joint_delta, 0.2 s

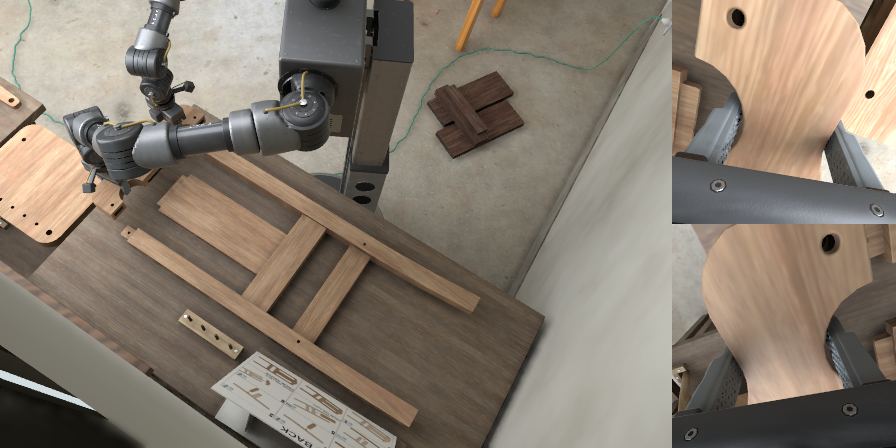R joints 79 -4 -111 77 -68 -6 120, 480 8 96, -1 0 -100, -79 61 1, 63. L joints 85 16 -123 67 -57 8 32, 601 219 99, 0 0 -100, 92 -39 0, 62. Torso joints 871. Base. Camera 47 946 1551, -5 -41 -91, -100 -5 7

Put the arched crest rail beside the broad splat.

R468482481438524496464477 L463482490440523506474477 B500500500
